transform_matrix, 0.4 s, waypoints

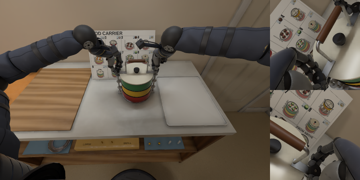R 599 14 1036, -1 1 -100, 98 20 0, 17, tips 13 30 124, 23 58 124, 7 67 126, -10 42 56, -22 42 51. L 553 209 1034, 0 0 -100, -95 32 0, 14, tips 26 -32 124, 24 -65 126, 5 -57 124, -10 -42 57, -22 -42 51. Base. Head 12 48. Camera 127 19 1386, 66 14 -74, 21 -98 0
right matrix: -0.198 0.980 -0.005 0.599 0.980 0.198 0.007 0.014 0.007 -0.004 -1.000 1.036; gripper: 0.017; thumb: 0.013 0.030 0.124; index: 0.023 0.058 0.124; middle: 0.007 0.067 0.126; ring: -0.010 0.042 0.056; little: -0.022 0.042 0.051
left matrix: -0.322 -0.947 0.002 0.553 -0.947 0.322 0.000 0.209 0.000 -0.002 -1.000 1.034; gripper: 0.014; thumb: 0.026 -0.032 0.124; index: 0.024 -0.065 0.126; middle: 0.005 -0.057 0.124; ring: -0.010 -0.042 0.057; little: -0.022 -0.042 0.051
base: 0.000 0.000 0.000
head: 0.210 0.836

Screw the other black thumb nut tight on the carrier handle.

right matrix: -0.184 0.983 -0.005 0.601 0.983 0.184 0.002 0.008 0.003 -0.005 -1.000 1.036; gripper: 0.000; thumb: 0.020 0.059 0.113; index: 0.022 0.048 0.120; middle: 0.005 0.049 0.119; ring: -0.010 0.043 0.055; little: -0.021 0.041 0.051
left matrix: -0.331 -0.943 0.000 0.552 -0.943 0.331 -0.003 0.204 0.003 -0.001 -1.000 1.035; gripper: 0.001; thumb: 0.008 -0.055 0.115; index: 0.022 -0.048 0.120; middle: 0.006 -0.052 0.121; ring: -0.010 -0.044 0.056; little: -0.021 -0.041 0.052
base: 0.000 0.000 -0.001
